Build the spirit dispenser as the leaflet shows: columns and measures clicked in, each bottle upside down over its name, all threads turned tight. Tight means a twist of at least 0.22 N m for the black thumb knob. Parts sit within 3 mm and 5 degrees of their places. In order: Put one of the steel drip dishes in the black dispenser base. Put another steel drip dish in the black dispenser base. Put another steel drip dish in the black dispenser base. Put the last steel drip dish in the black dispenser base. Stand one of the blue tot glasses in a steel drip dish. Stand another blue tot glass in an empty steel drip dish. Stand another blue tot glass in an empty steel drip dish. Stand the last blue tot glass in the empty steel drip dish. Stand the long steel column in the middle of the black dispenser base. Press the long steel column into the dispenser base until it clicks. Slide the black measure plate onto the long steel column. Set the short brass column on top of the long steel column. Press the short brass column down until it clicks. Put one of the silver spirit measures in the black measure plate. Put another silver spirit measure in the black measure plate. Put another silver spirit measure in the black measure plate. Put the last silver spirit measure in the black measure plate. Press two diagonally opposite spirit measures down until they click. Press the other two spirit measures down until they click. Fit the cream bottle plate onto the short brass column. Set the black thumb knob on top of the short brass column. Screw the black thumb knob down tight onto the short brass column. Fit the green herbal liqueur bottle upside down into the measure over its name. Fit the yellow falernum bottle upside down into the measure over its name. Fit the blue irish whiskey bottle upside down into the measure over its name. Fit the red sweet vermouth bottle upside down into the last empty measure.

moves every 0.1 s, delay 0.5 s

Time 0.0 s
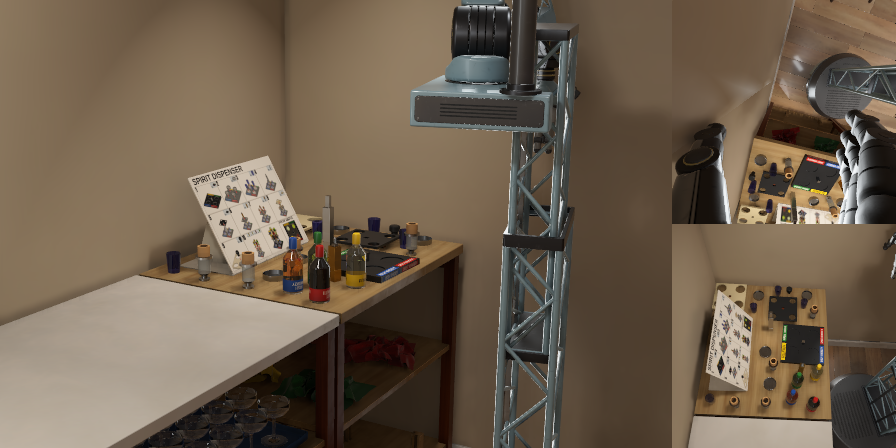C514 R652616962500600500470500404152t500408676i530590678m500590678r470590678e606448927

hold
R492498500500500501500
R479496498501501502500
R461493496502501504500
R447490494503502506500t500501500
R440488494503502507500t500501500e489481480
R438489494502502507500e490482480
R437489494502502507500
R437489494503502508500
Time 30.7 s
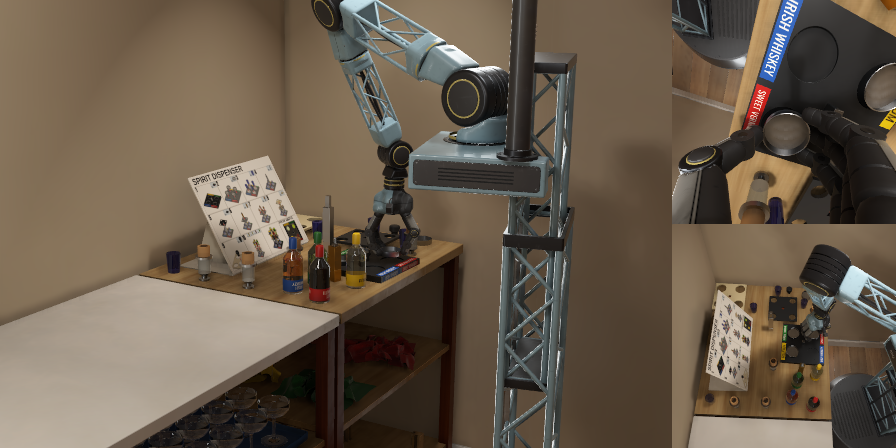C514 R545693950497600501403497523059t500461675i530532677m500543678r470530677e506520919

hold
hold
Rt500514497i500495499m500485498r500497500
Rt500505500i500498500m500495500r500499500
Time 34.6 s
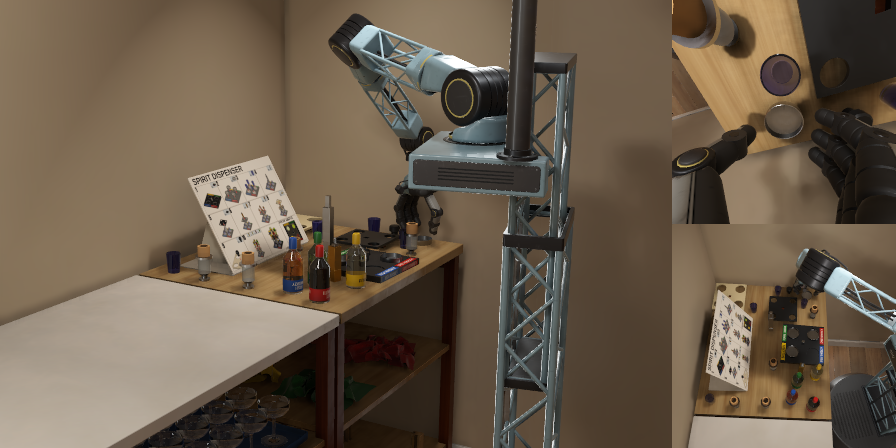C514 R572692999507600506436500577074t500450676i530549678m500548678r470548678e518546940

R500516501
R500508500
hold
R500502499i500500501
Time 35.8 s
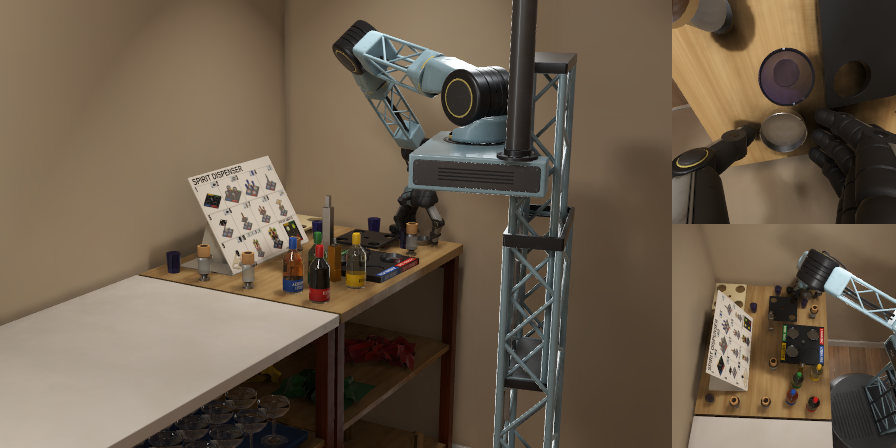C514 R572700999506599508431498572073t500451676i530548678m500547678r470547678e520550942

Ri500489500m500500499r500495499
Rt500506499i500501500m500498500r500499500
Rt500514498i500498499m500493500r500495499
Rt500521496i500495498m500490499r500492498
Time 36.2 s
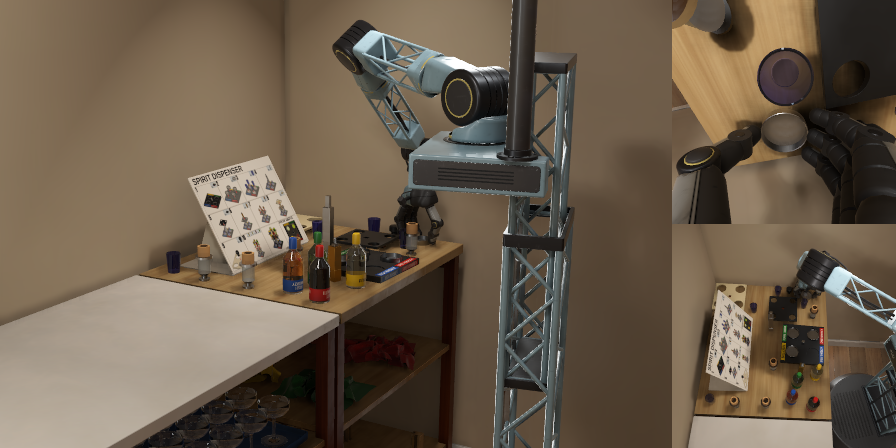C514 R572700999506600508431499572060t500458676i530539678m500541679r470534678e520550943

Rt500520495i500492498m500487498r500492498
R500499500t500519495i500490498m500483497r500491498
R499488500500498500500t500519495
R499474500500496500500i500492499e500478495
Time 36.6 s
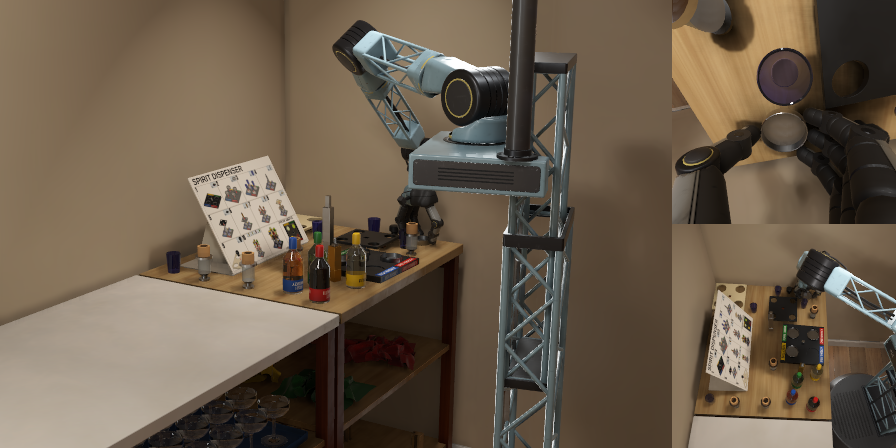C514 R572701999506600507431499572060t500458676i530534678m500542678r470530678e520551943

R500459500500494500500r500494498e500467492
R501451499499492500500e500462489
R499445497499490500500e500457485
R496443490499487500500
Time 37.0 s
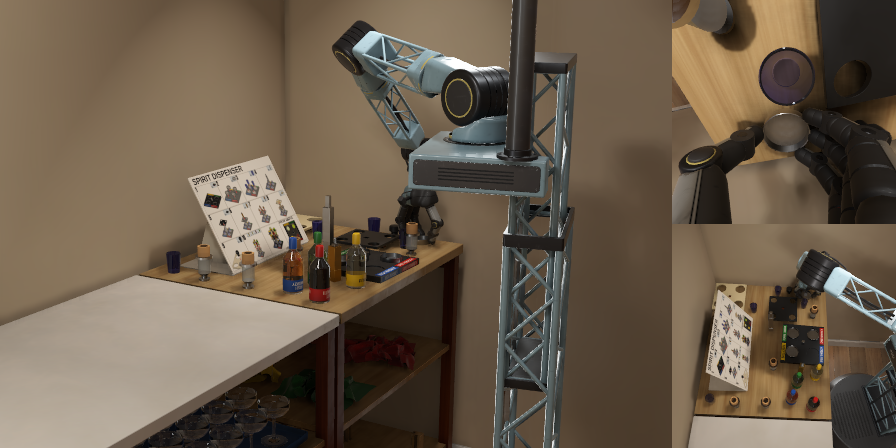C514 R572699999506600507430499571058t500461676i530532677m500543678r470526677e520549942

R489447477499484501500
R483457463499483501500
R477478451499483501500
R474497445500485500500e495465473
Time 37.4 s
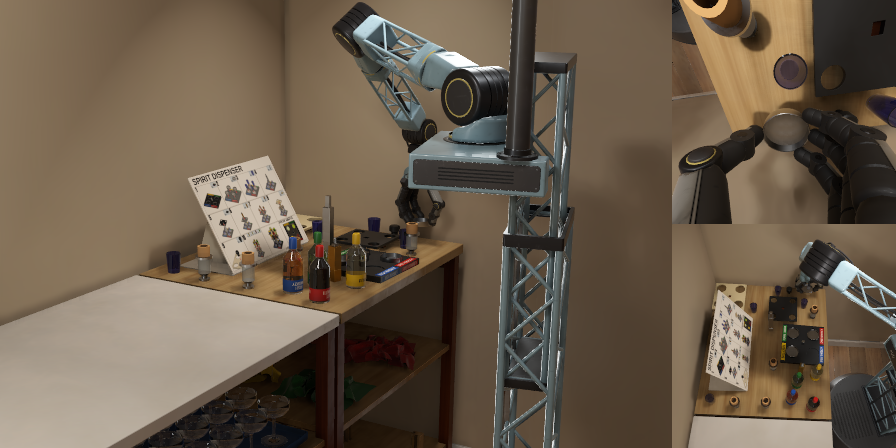C514 R572683999505600508424499565058t500461676i530532677m500543678r470526677e520538939

R473512442500486500500e497474479
R473517443499488500500e499480484
R473520443499488500500e501485488
R473520444499488501500e502487491
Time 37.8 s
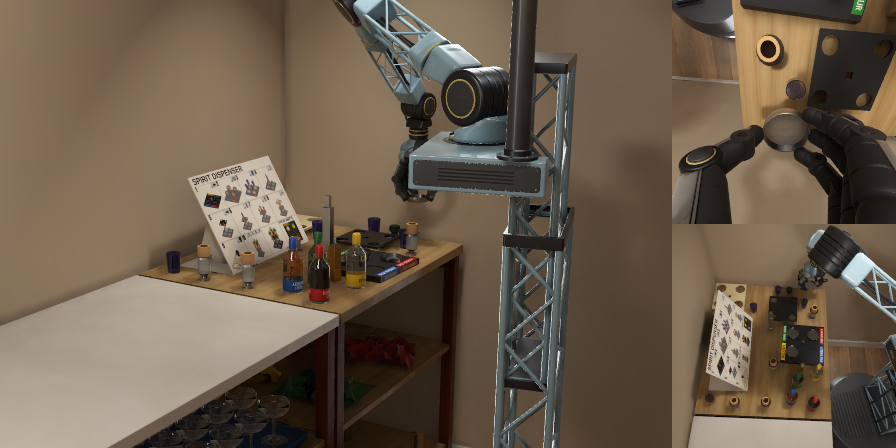C514 R567663999502600509411498546058t500461676i530532677m500543678r470526677e519517929

R475519446500489501500e501491493
R477518448500490501500e496496493
R478516452500491501500e484503488
R479516454500491500500e471512481
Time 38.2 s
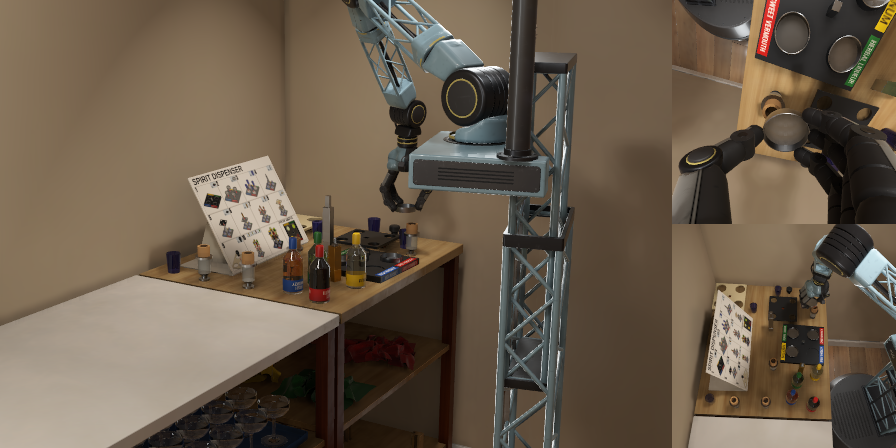C514 R554669976500600510403498525058t500461676i530532677m500543678r470526677e519503918

R477518453500491500500e458520472
R477521451499491501500e451527466
R478524452500491501500e448534461
R481525458501490500500
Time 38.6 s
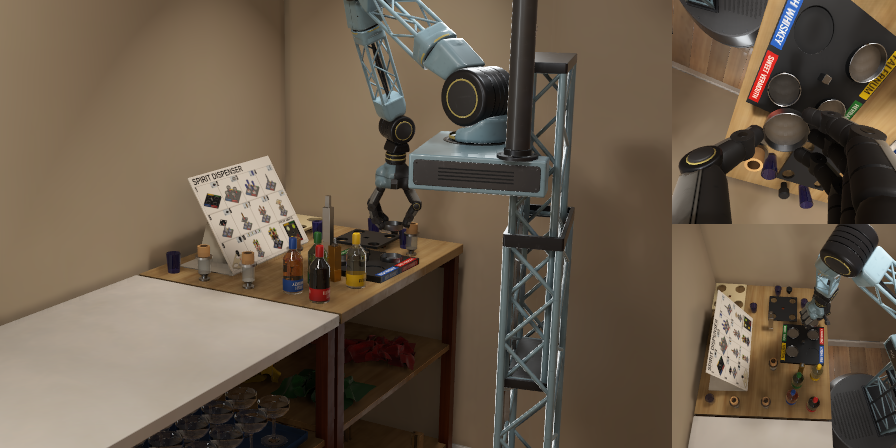C514 R545676957498599510401497512058t500461676i530532677m500543678r470526677e518501916

R486523471501490500500
R493518485500491500500
R498510496500495501500
hold
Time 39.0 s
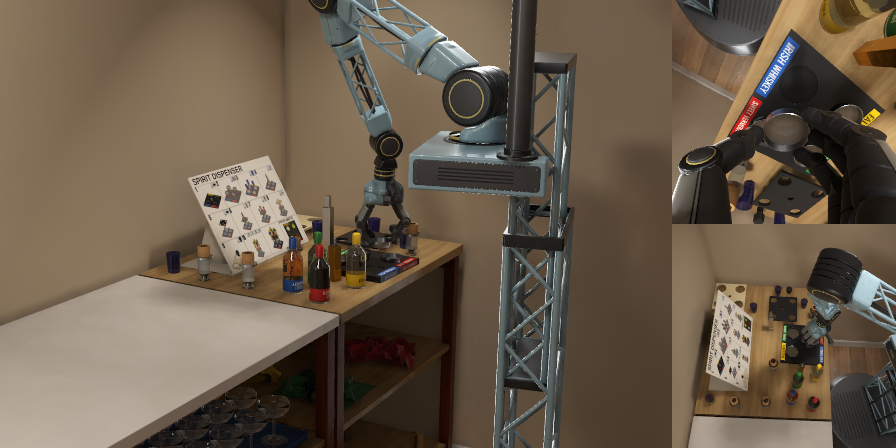C514 R535685935496599510400496498058t500461676i530532677m500543678r470526677e496512901

hold
hold
hold
R501504500501500500500
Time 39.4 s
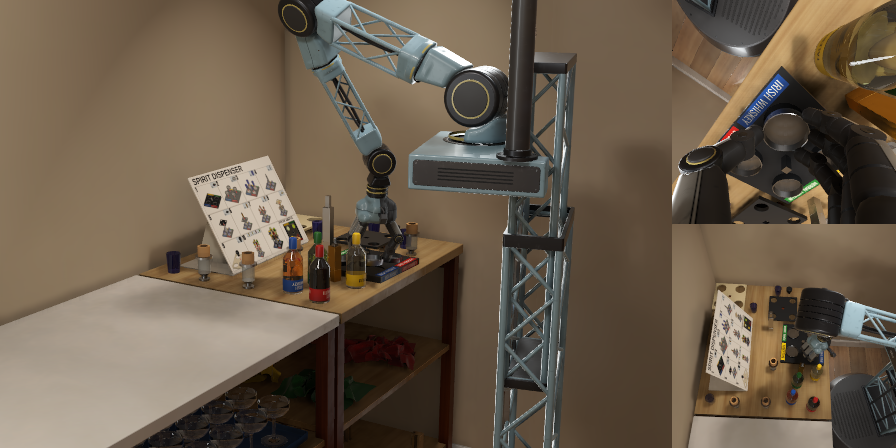C514 R531693927495599510401497486058t500461676i530532677m500543678r470526677e485523892

R502508500i500493499m500482497r500495499
R502509500501500500500
R501505500501500500500
R501502500
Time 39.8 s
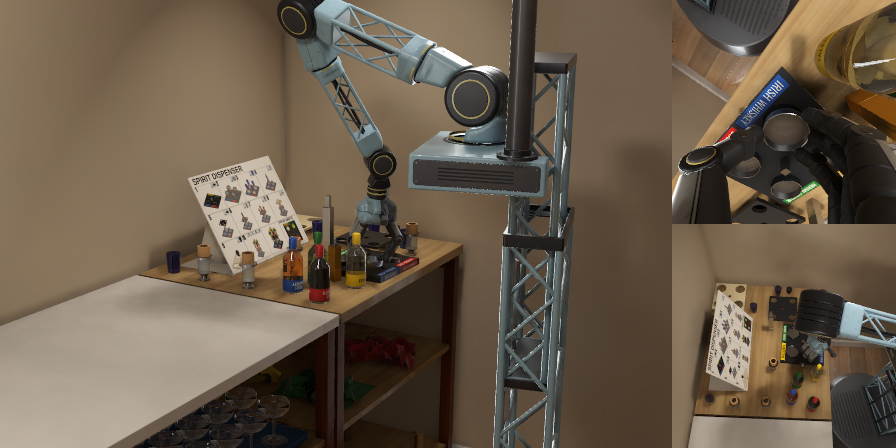C514 R531693927495599510401496486058t500461676i530532677m500543678r470526677e485524893

hold
hold
R500500500
Rt500514497i500495499m500486497r500496499
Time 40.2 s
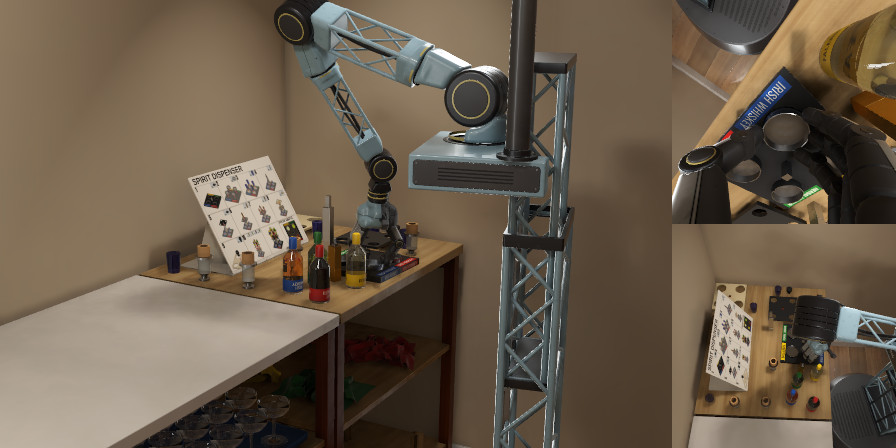C514 R531696927495599511401496486058t500461675i530532678m500543678r470526677e483527892

Rt500505500i500498500m500495500r500499500
Rt500499500i500501500m500501500r500501500
hold
Ri500501500m500501500r500501500
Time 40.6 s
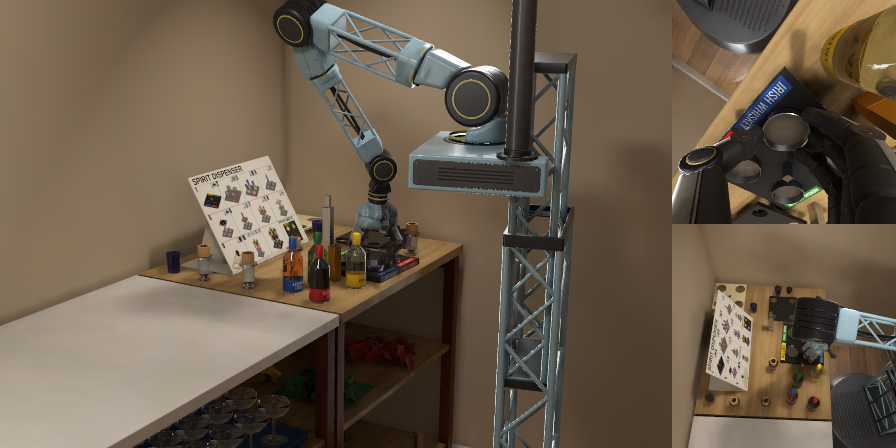C514 R531696927495599512401496486058t500461676i530532678m500543678r470526677e483528892

Rt500500499i500501500m500501500r500501500
Rt500498500i500504500m500503500r500503500
Rt500493500i500511500m500506500r500510500
Rt500490500i500517500m500509500r500517501
Rt500492500i500512500m500507500r500517501
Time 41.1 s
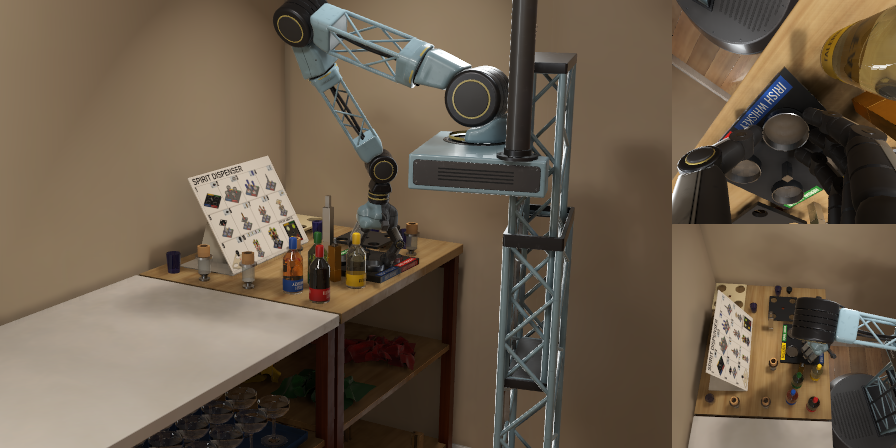C514 R531696927495599512401496486062t500459676i530533678m500544678r470527677e483528892

Rt500496500i500506500m500503499
Rm500499499
R500499500m500498500
R500493500m500497500
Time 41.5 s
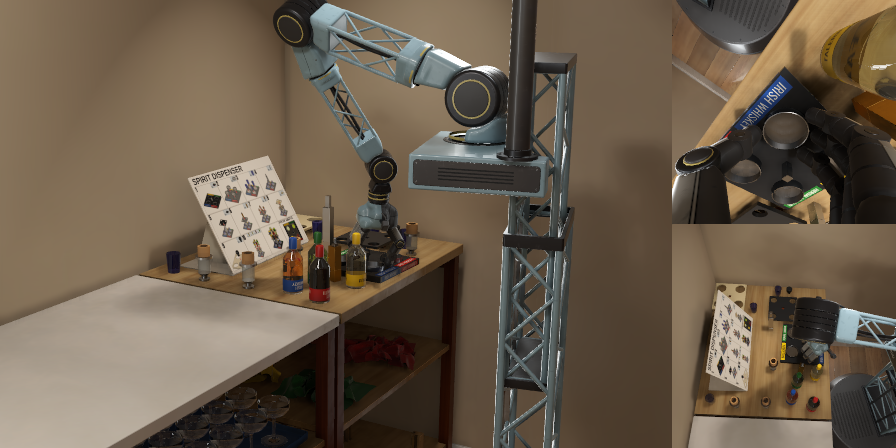C514 R531696927495599512401496486072t500454676i530542678m500550679r470536678e483529892

R500488500
R500490500m500497500
Rm500497500
R500500500m500498500
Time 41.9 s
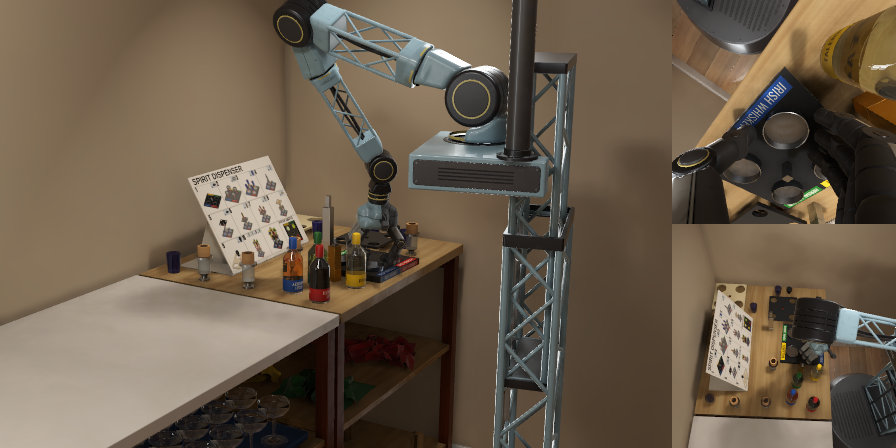C514 R531696927495599512401497486078t500451676i530548678m500552678r470547678e483529891

hold
R501498500t500502500i500498500m500498500r500498500
R501489503499502500500t500505500i500495500m500495500r500495500
R502479507499504500500i500491500m500492500
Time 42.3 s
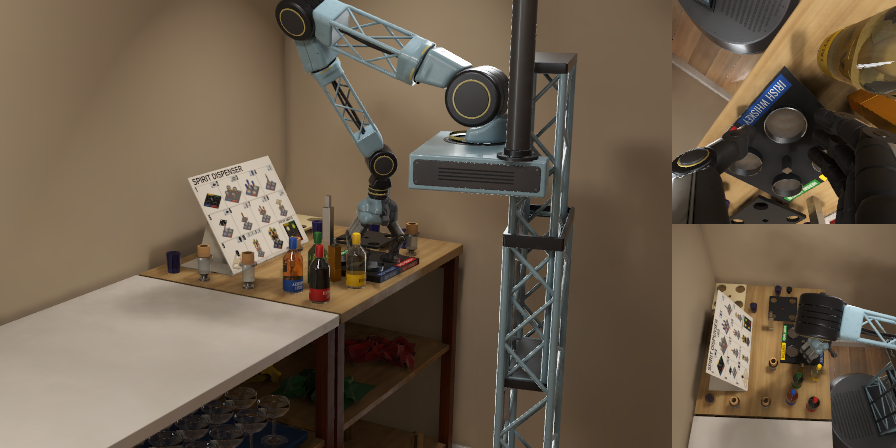C514 R531693927495599512401496486075t500450676i530548678m500549678r470547678e484524891

R507471519498505500500t500505500i500495500m500495500r500495500e534458520
R511469530497506500500t500505500i500495500m500495500r500495500e548453532
R515473541497506500500t500505500i500496500m500496500r500495500e555458540
R517480546498506499500t500501500i500499500m500499500r500499500e553469540
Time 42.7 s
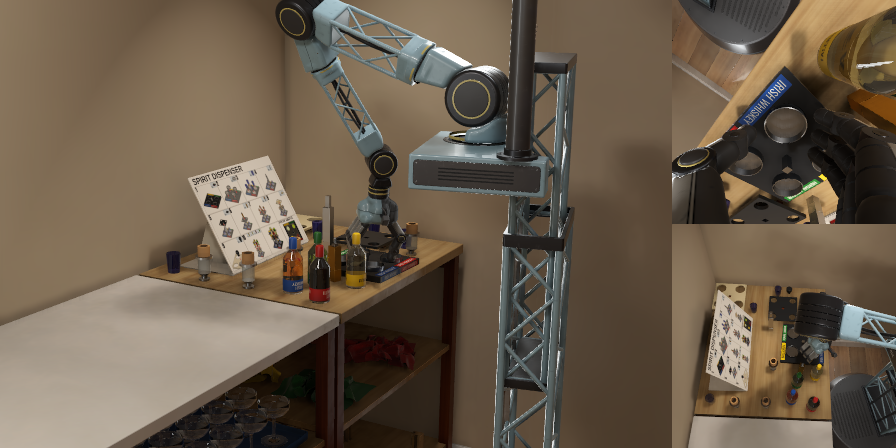C514 R531691927495599512401497487071t500452676i530546678m500547678r470545678e486522892

R516487544498505499500t500507499i500496500m500496500r500496499e545481535
R515491542498504500500t500502500i500499500m500498500r500499500e533491527
R516493543498504500500t500506499i500497499m500497499r500496499
R517493546498505500500t500500501i500500501m500499500r500500501
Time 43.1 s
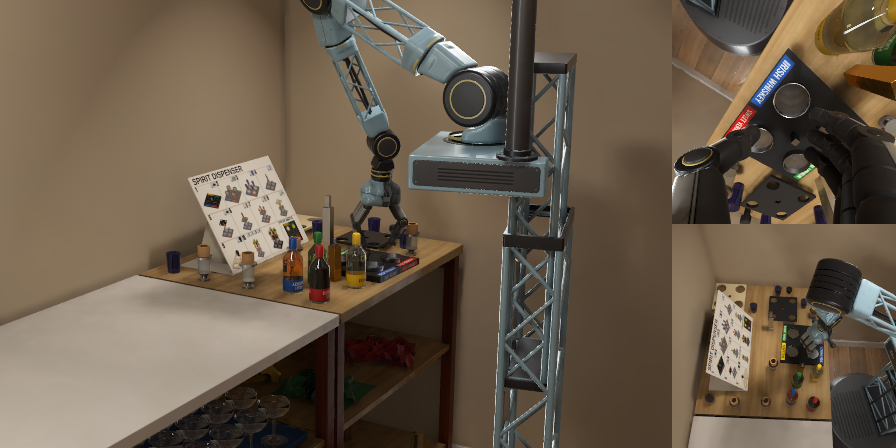C514 R535680936496599509400496494061t500456676i530540678m500541678r470540678e497509899

R519493552498506499500i500501500r500501500
R522493558498506499500r500501500
R523495562498506499500t500499500m500501500
R523499562499506499500
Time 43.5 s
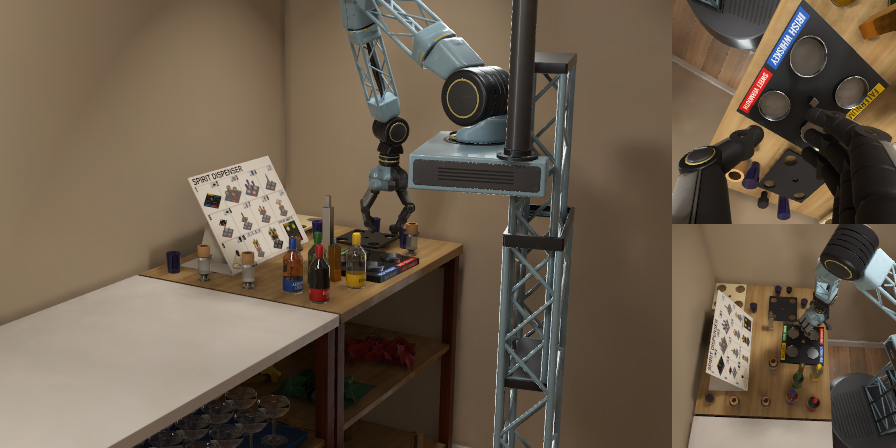C514 R542675957497600506400497501053t500461675i530537678m500537678r470537678e518500915

R521511556499507499500e505536529
R517522547498508499500e507541530
R511526531498507500500i500499500
R505523514499505500500
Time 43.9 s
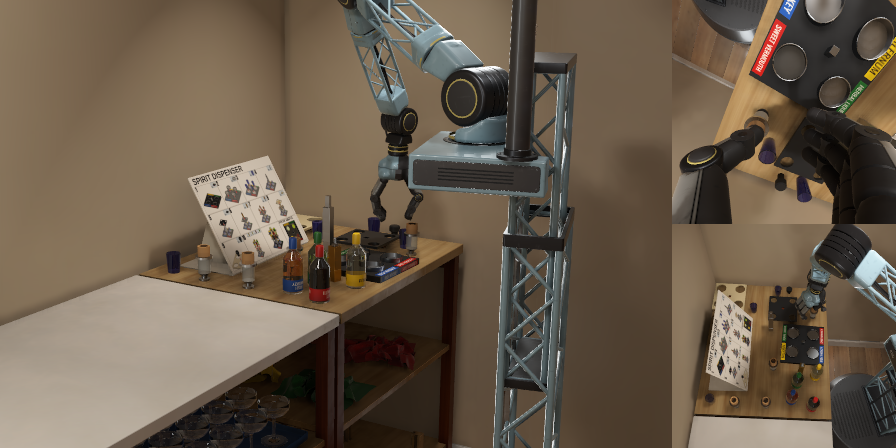C514 R550672977498600504400497509053t500461676i530538678m500537678r470537678e517506919

R500513503
R499505499
hold
hold
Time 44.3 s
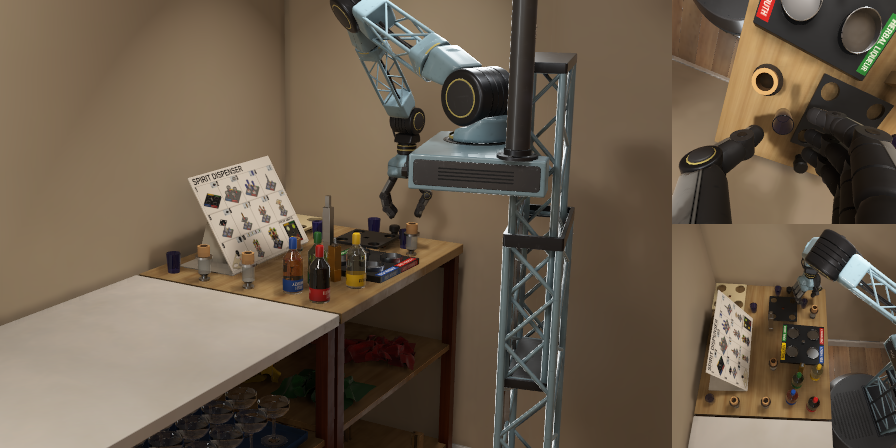C514 R558678999499600500402500519054t500460676i530538678m500538678r470537678e518521931

hold
R500508499501500500500
R499517499
R499522499
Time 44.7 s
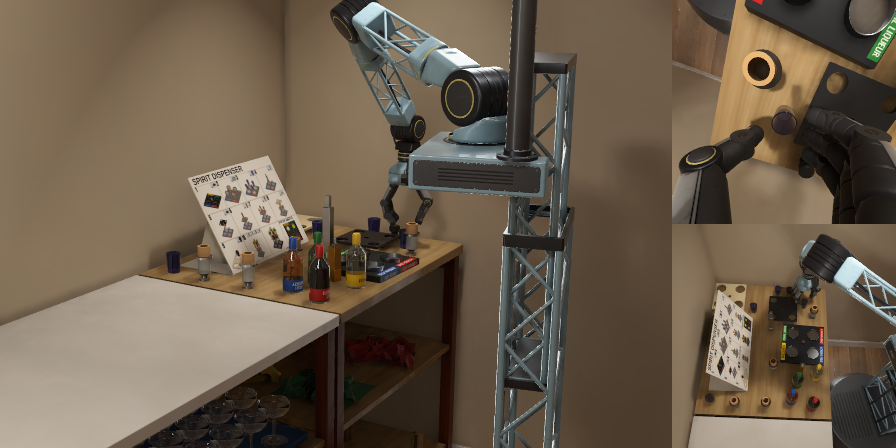C514 R559683999499600499403500522054t500460676i530537678m500538678r470537678e519529934

R499521500
R500517500
R500512500
hold
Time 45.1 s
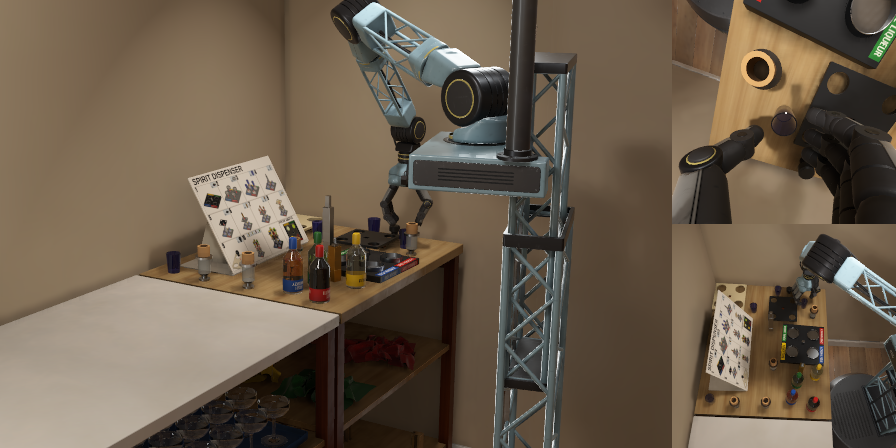C514 R559685999499600500403499522054t500460676i530537678m500538678r470537678e519529935

hold
hold
hold
Rt500502500i500499500m500499500r500499500
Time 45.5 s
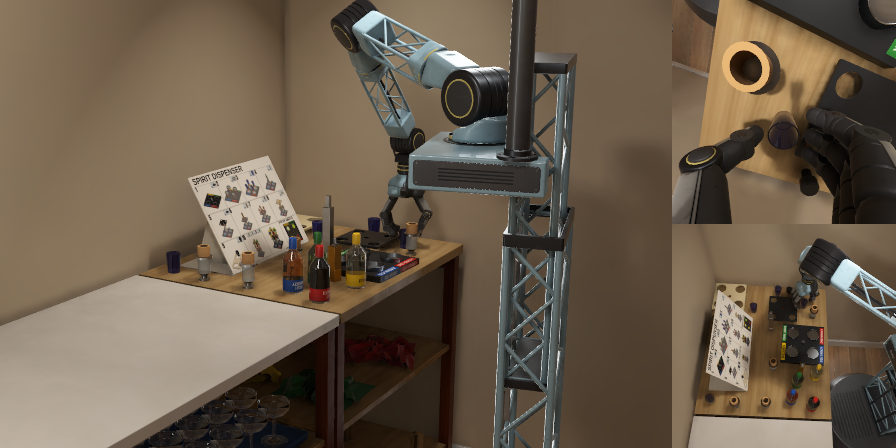C514 R558693999499600500403499522054t500460676i530537678m500538678r470537678e519536938

Rt500505500i500495500m500495500r500495500
Rt500509500i500492500m500492500r500492500
Rt500511500i500489500m500489500r500489500
Rt500511500i500489500m500488500r500489500
Rt500503499i500499500m500499500r500499500
Rt500504498i500500499m500499499r500500499
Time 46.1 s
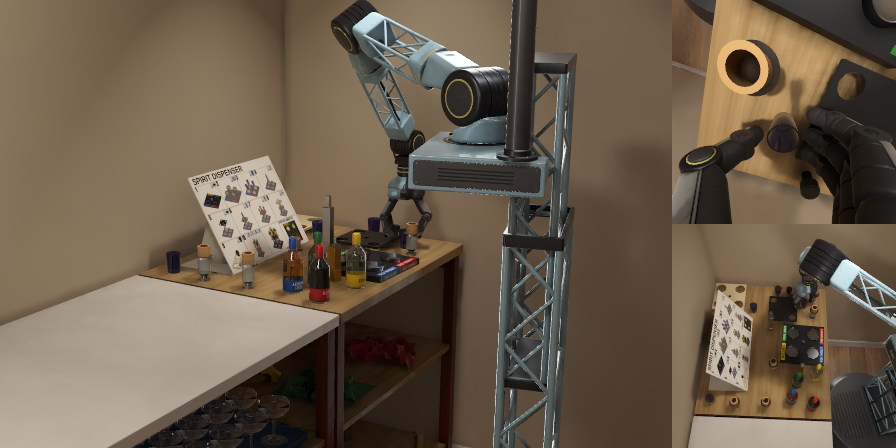C514 R558694999499600500403499522054t500460676i530537678m500538678r470537678e519536938

Rt500507497i500501499m500497498r500500499
R500498500t500506498
R499486499500499500500t500506499i500498500m500493499r500498500
R496472496500497500500e499476490
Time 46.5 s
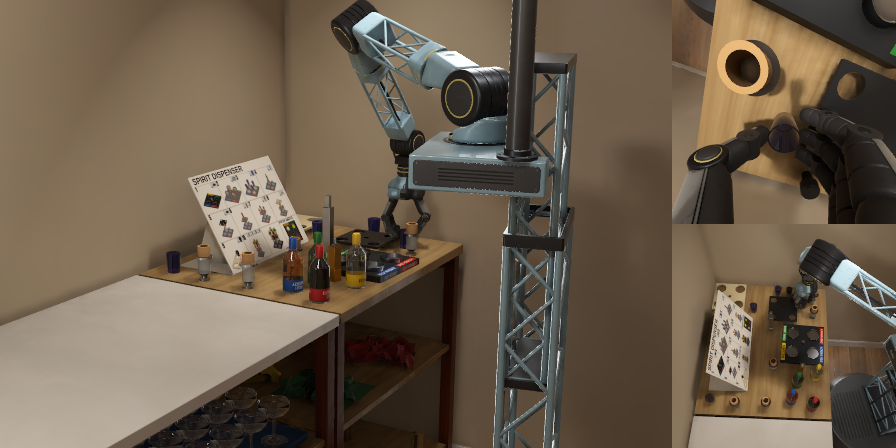C514 R558693999499600500403499522035t500470676i530526678m500529679r470526678e519536938

R487460488500494501500
R478457478500492501500i500498500m500491498r500498500
R466470467500491501500t500505499
R458488459500492501500
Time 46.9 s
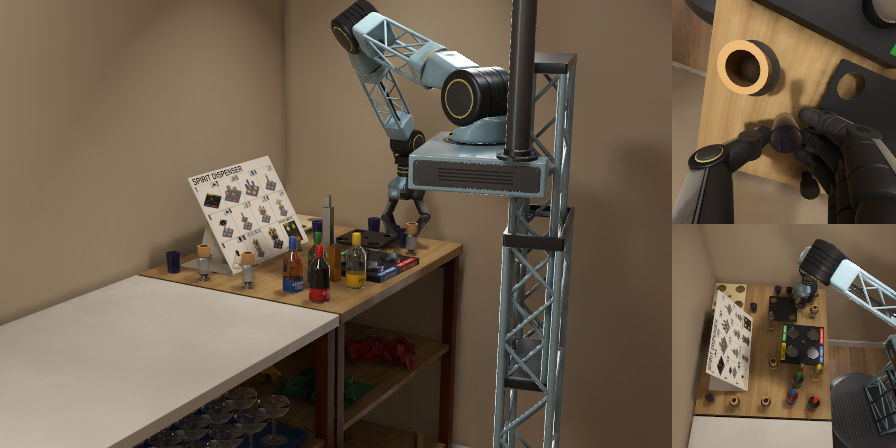C514 R558693999499600500403499522035t500472675i530526677m500531678r470526677e519535937

R454504456499493501500e482485474
R455512456500493501500
R458516458500493501500
R462515462499494501500
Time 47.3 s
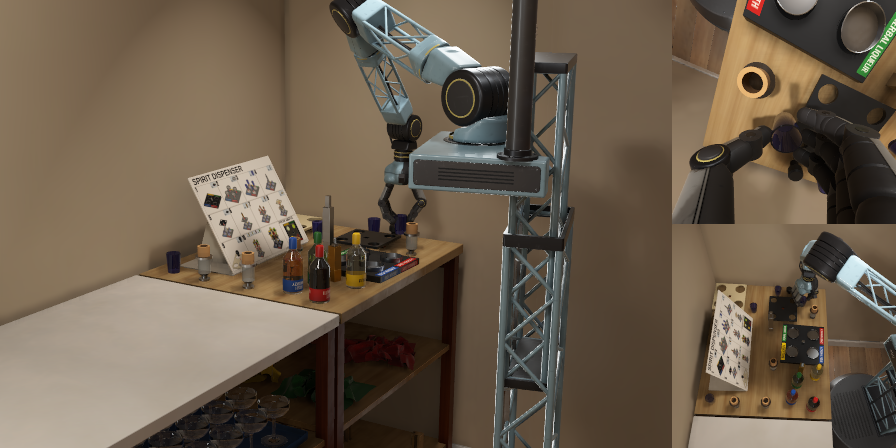C514 R552677994498600501401498513035t500472675i530524677m500531679r470524677e515519927

R471511472499496501500
R482507482
R491502492500499501500
hold
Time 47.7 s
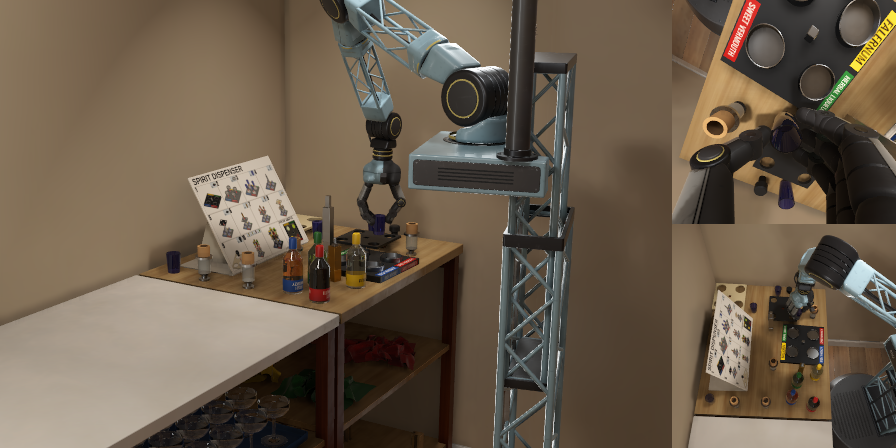C514 R535678978497600501400497504035t500472675i530524677m500530679r470523677e510514919

R500500500
hold
hold
hold
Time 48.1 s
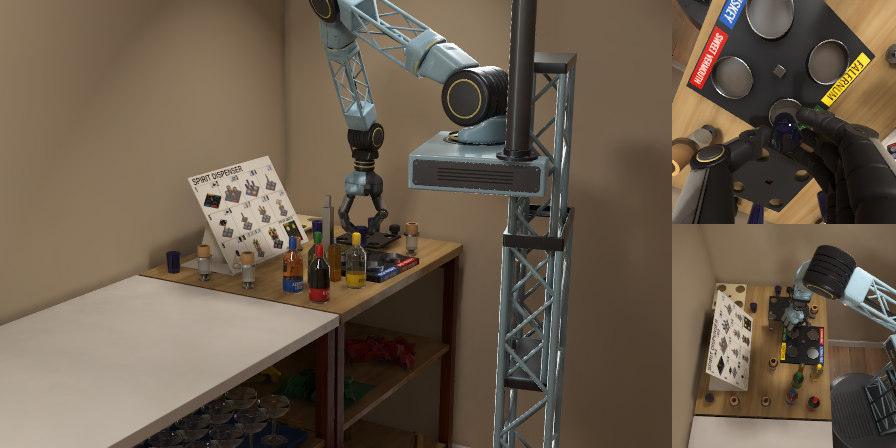C514 R523683966496600500400496498035t500472675i530524677m500531679r470523677e504514913

R501506500499500499500
R502512500498500499500
R501514500
R501510501
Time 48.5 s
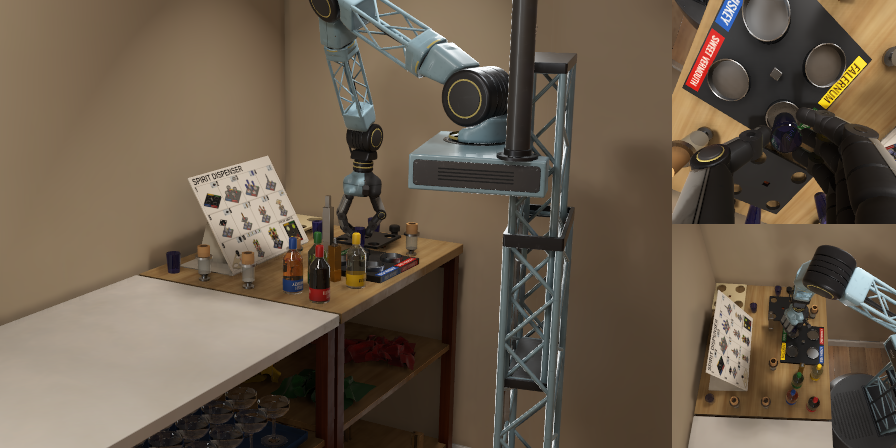C514 R522684965495600500400495497035t500472675i530524677m500530679r470523677e504514913

R501506500
R500504500
hold
hold
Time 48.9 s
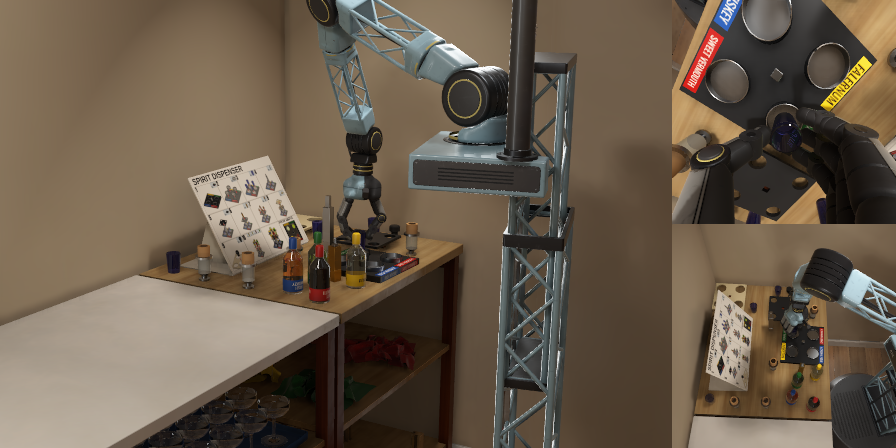C514 R522688965496600498400496497035t500472675i530524677m500530679r470523677e503518914

R500500500
hold
hold
hold
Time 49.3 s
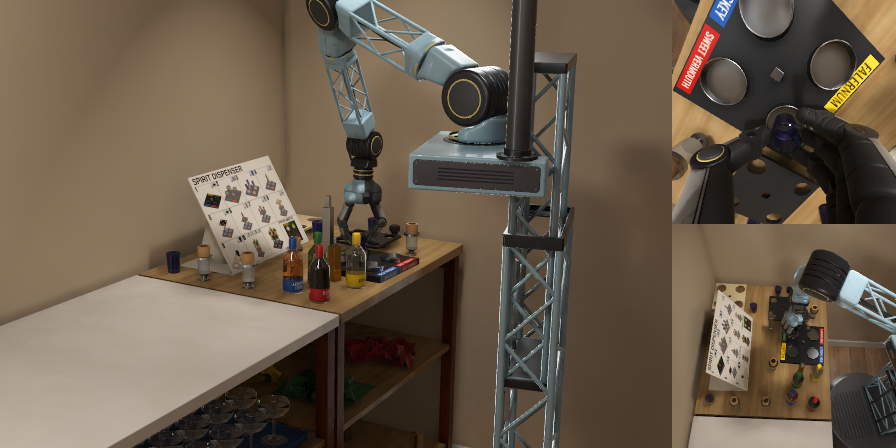C514 R522689965496600498400496497034t500472675i530524677m500530678r470523677e503520915

hold
R500500500
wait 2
Ri500499500m500491498
Rt500503499m500496499
Rt500499500i500501500m500500501
Rm500501500r500501500
Rt500499500i500502500
Rt500499500i500502500m500501499r500502500
Rt500498500i500503500m500502500r500503500
Rt500494500i500506500m500505500r500507500
Rt500491500i500510501m500508500r500511501
Rt500491500i500510501m500506500r500510501
Rm500503500r500507501
Rm500499499r500504500
Ri500502500m500499500
R500492500m500499500
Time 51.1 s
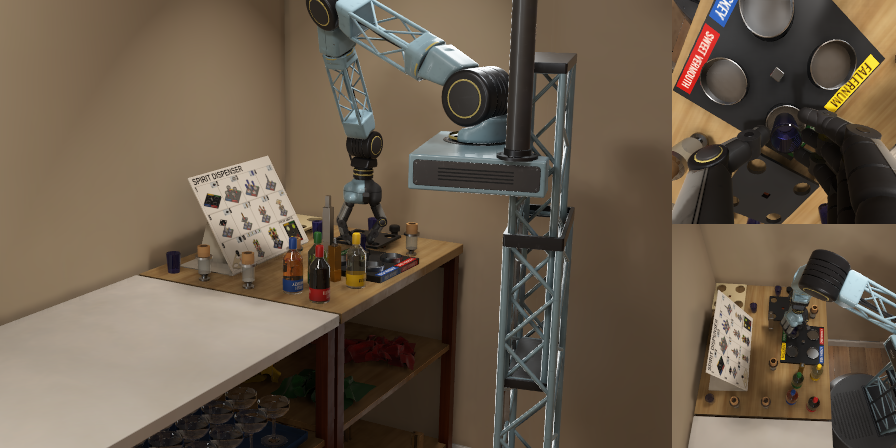C514 R522689965496600498400496497041t500469676i530527677m500534678r470527677e503520915

R500480500
R500463500500502500500
R500448499500505500500
R498438501500508499500e501461465
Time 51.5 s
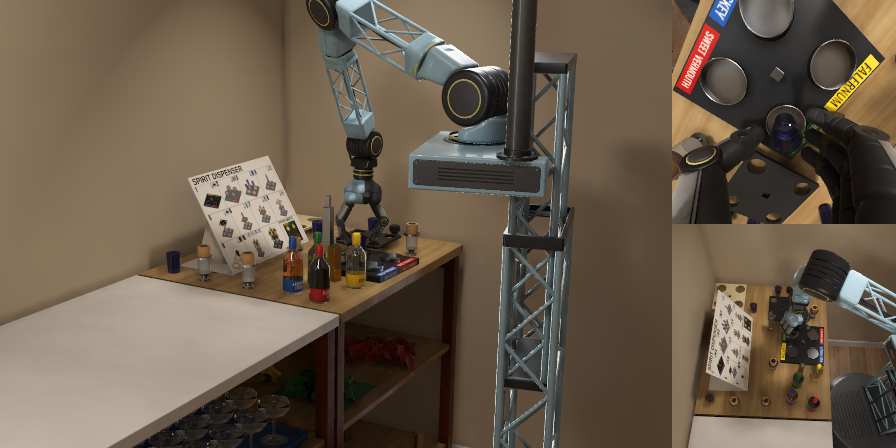C514 R522689965496600498400496497054t500461676i530537678m500538678r470537678e503520915

R498435503499510499500
R493440514499511499500
R485449528500513498500
R477469542500514498500
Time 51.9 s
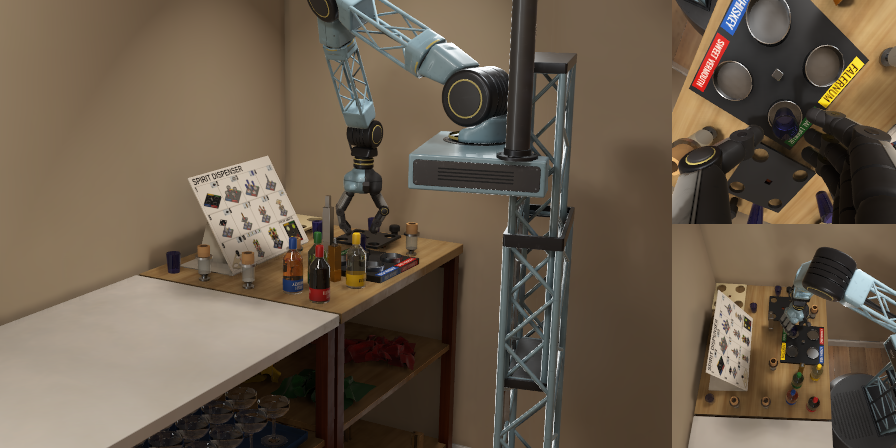C514 R523679965496600499400496499054t500460676i530537678m500538678r470537678e503514911

R472493551499513498500
R471513556499511499500e486543526
R470524557500510500500e489548532
R470527555501509500500e492550533
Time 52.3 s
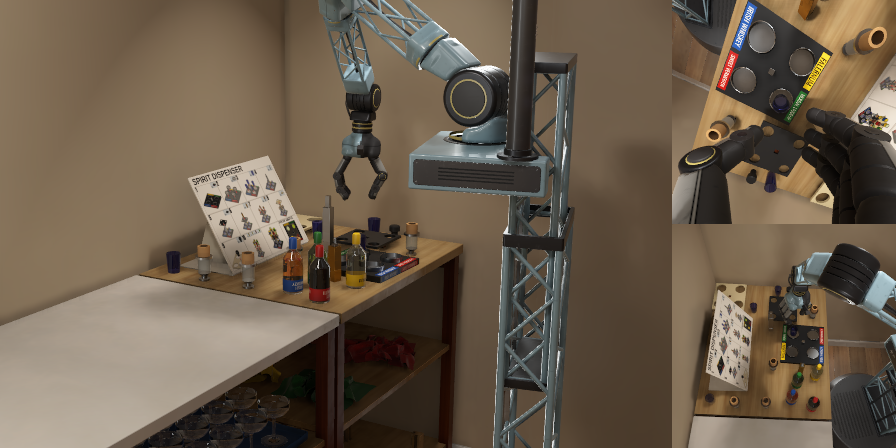C514 R520651971496600499401496516054t500460676i530537678m500538678r470537678e502498894

R471529553501508500500
R472532552501508500500
R473536551501508500500
R475540544502509501500
